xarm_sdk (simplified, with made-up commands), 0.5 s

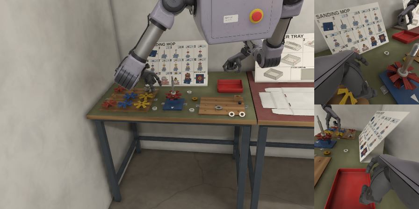R 482 -152 867, -34 22 -92, 62 78 -4, 21, tips 15 22 108, 23 71 109, 5 43 74, -11 40 66, -27 37 59. L 374 326 875, -19 -36 -91, -93 37 5, 49, tips 15 -4 124, 25 -93 125, 5 -44 74, -11 -40 65, -27 -38 60. Base. Camera -994 308 1494, 88 2 -47, -4 -99 -10
right.set_servo_cartesian([482.3, -152.4, 866.5, -177.2, -23.5, 140.3])
right.set_gripper_position(182)
right.move_thumb(15.4, 21.7, 108.2)
right.move_index(23.1, 71.3, 109.2)
right.move_middle(5.0, 43.3, 73.8)
right.move_ring(-11.3, 40.2, 65.9)
right.move_little(-27.0, 37.3, 59.2)
left.set_servo_cartesian([374.5, 326.4, 874.9, 177.0, -24.1, -110.2])
left.set_gripper_position(434)
left.move_thumb(15.1, -4.2, 124.3)
left.move_index(24.7, -92.7, 125.4)
left.move_middle(5.0, -43.7, 74.2)
left.move_ring(-11.3, -40.2, 65.5)
left.move_little(-27.1, -37.7, 59.5)
base.move(0.0, 0.0, 0.0)

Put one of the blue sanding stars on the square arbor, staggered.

right.set_servo_cartesian([482.5, -152.2, 866.5, -177.2, -23.5, 140.3])
right.set_gripper_position(186)
right.move_thumb(14.8, 20.9, 108.5)
right.move_middle(5.0, 43.3, 73.9)
right.move_ring(-11.6, 40.5, 65.2)
right.move_little(-27.3, 37.7, 58.9)
left.set_servo_cartesian([410.1, 429.7, 867.5, 177.1, -23.6, -86.0])
left.set_gripper_position(297)
left.move_thumb(15.2, -14.5, 124.3)
left.move_index(23.9, -79.3, 125.5)
left.move_middle(5.0, -43.8, 74.3)
left.move_ring(-11.5, -40.2, 65.6)
left.move_little(-27.3, -37.6, 58.9)
base.move(-0.1, 0.0, 0.0)
